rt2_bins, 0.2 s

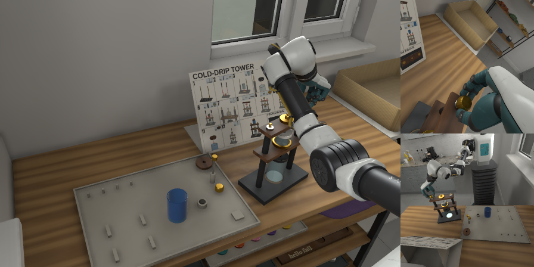R 583 -498 277, 0 0 -100, 5 -100 0, 21, tips 15 28 124, 24 64 125, 6 64 125, -10 42 56, -22 42 51. Base. Camera 11 274 825, 66 -45 -60, -54 -84 4

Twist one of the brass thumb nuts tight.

0 128 128 129 129 127 81 239 128 128 128 128 128 128 128 128 128 128 128 128 128 128 128 128 128 128
